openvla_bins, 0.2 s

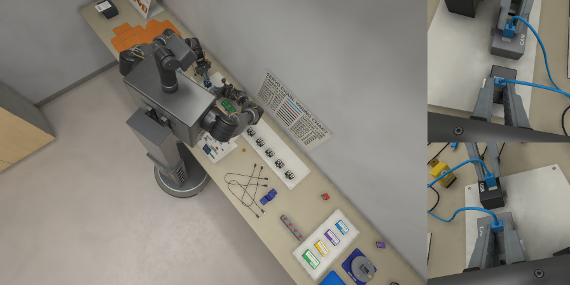R 18 -402 1668, -51 -34 79, 78 -58 25, 15. L -48 -482 1685, 32 70 64, -78 58 -25, 15. Base. Camera 2284, 6 -32 -94

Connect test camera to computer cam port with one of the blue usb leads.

128 128 129 128 128 129 67 128 128 129 128 129 128 67 128 128 128
